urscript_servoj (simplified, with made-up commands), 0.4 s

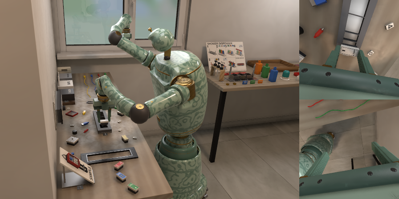R joints 134 10 64 101 11 129 13, 255 -570 296, 0 0 -100, 0 -100 0, 110. L joints 94 30 -73 102 128 -129 26, 521 117 72, 1 0 -100, -100 0 -1, 44. Torso joints 193. Base. Camera 714 1463 789, -29 -87 -40, -95 29 5
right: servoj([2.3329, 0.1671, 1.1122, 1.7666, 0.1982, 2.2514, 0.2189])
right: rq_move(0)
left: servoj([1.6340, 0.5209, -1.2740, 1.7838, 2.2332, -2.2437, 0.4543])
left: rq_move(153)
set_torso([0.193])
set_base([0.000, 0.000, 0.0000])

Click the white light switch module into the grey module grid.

left: servoj([1.6186, 0.5204, -1.2738, 1.7852, 2.2132, -2.2366, 0.4482])
left: rq_move(173)
set_base([0.000, 0.000, -0.0001])
